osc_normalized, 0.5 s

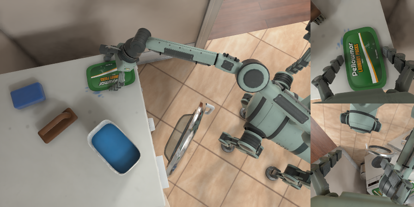R 331 40 1066, 0 0 -100, 0 100 0, 116. L 849 349 861, 40 39 -83, 70 -71 0, 116. Camera 510 546 1730, 14 -22 -97, -84 -54 0

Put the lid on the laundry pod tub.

[0.000, 0.000, 0.000, 0.000, 0.000, 0.000, -1.00, 0.000, 0.000, 0.000, 0.000, 0.000, 0.000, -0.71]
